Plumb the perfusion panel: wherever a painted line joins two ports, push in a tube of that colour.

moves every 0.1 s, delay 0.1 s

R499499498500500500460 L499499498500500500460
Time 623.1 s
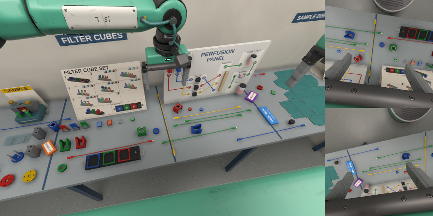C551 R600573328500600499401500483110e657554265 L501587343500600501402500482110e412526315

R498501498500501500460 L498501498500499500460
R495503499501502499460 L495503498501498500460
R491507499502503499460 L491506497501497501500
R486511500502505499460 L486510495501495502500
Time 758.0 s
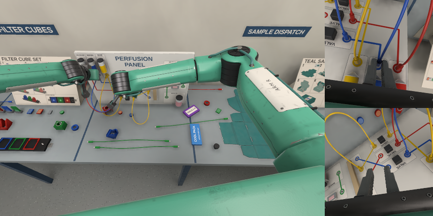C551 R458633381488578561410466526022e555569344 L412629406500571571400500500010e368551295

R501499500 L500498510502500501500
L500498513503500501500
L500498514504500500500
L499498515
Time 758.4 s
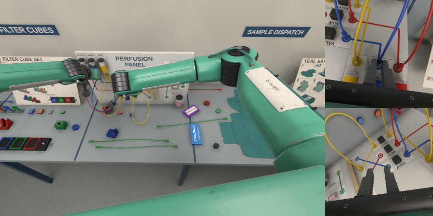C551 R458633381488578561410466526022e555569345 L412629408500570571400499501010e369552297

L499498515
hold
L500498510
L500498503502499500500
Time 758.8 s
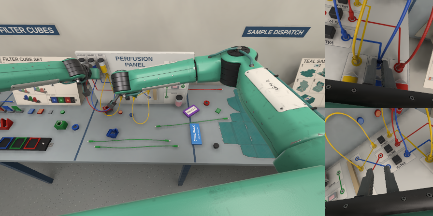C551 R458633382488578561410466526022e555569345 L412629408500570571400500501010e369552297

L501498500501500500500
L501498498500500500500
L502498498
hold
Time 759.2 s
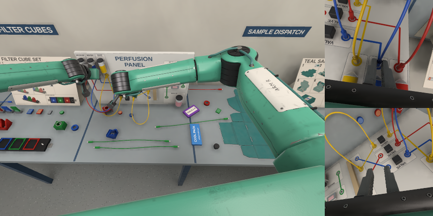C551 R458633380488578561410466526022e555569343 L412629407500570571400500500010e368552294

hold
R504499497500501500500 L502498499500500500512
R507499496500503500500
R511500494499506499500 L501497498
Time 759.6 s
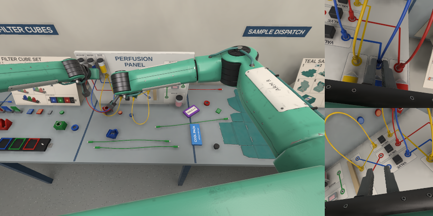C551 R460633380490578561410466529022e556569343 L412629407500570571400500500022e368552295

R515501493498508499500 L501497496
R519501490498511499500 L500496491500499500500
R522501489498513498500 L500494486500498500500
R521501489497513498500 L500492480500495500500e495495495
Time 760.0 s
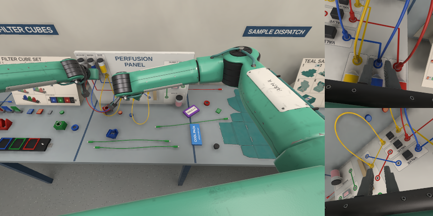C551 R466634376500580560415469542022e557569343 L411628404499570571400500499022e366551293

R521501489497512499500 L501491475499492500500e494493493
R521502489497512499500 L501489470498490499500
R520502489498512498500 L502487469498488499500
R520501489498512498500 L501481470498485499500
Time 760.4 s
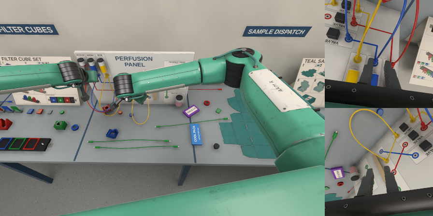C551 R474635372512582555423473557022e559571343 L411624392490572569401501485022e362548288

R521501489497512498500 L500476473498484499500
R523501488497513498500 L499471476498483499500
R524501487497514498500 L499467479498482499500
R524502486497514498500 L499464480498482499500
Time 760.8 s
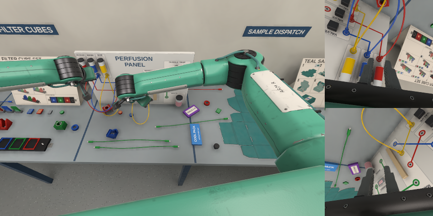C551 R483636368524584549434478572022e561572343 L411613382475574563408502461022e361543286

R524502486497515498500e506500500 L499462480498482499500
R525502486497515498500e506492501 L498462479497481498500
R524501486497515498500e505485502 L499462480497481498500
R521501487497513498500e503484502 L499467482498483499500
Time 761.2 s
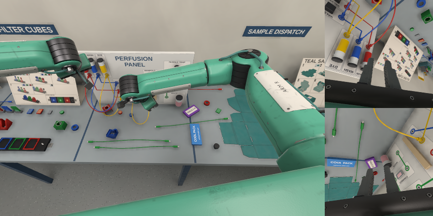C551 R493637362536585538450483585022e564569343 L410597374462576552421503438022e362535285

R517501489497510499500e502487501 L500473485498486500500
R512500493498507499500e501488501 L500480489499490500500
R509500495499505499500e499490501 L501486493499494500500
hold
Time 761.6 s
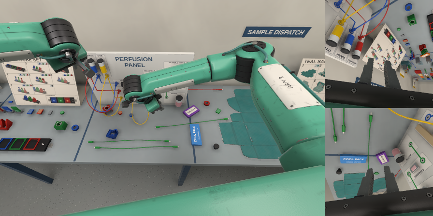C551 R499637359542585531460486591022e564564344 L409589369455577544432502427022e364530286

L500497499500499500500
hold
hold
hold
B501496501
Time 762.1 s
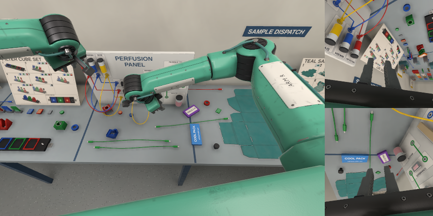C551 R499637359542585531461487591022e565563344 L409588369455578544433502426022e364530286

B503489502
L503498499 B505480504
B507472505
B508464506
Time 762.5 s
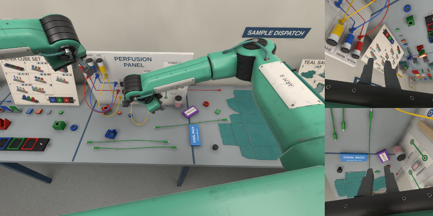C551 R500637359543585531461487591022e568564345 L410588369455578544432503426022e367530287

L503499500500500500500 B510457508
B512450509
B514445510
B514440511
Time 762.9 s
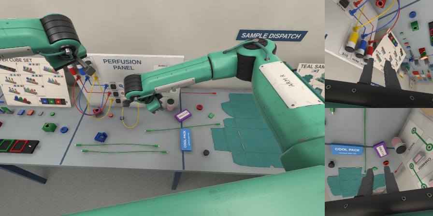C551 R499637359543585531461486591022e568564346 L410588369455578544432503426022e368530287

B515436512
B516432512
L502498498 B518430513
B518430513
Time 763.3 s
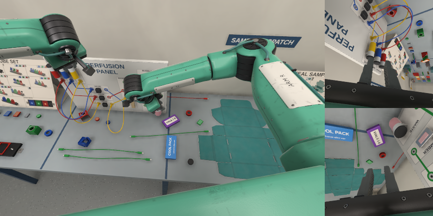C551 R499637359542585531461487591022e568564346 L409588369455578544432503426022e368530287

B518430513
B517430513
B516432513
B516435512
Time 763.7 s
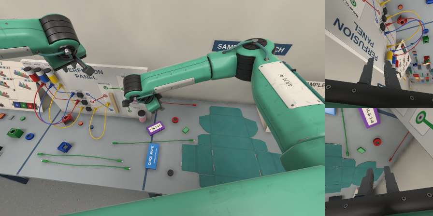C551 R499637359542585531461487591022e564564344 L409588369455578544432502426022e364530285

B515439511
B514443510
B512449509
B511455508
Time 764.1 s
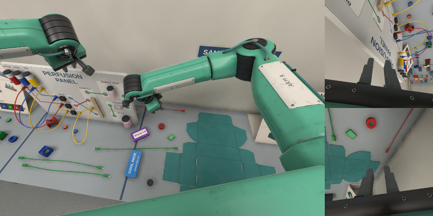C551 R499637359542585531461487591022e566564345 L409588369455578544432502426022e366530286

B509462507
B507470506
B505478504
B503486502
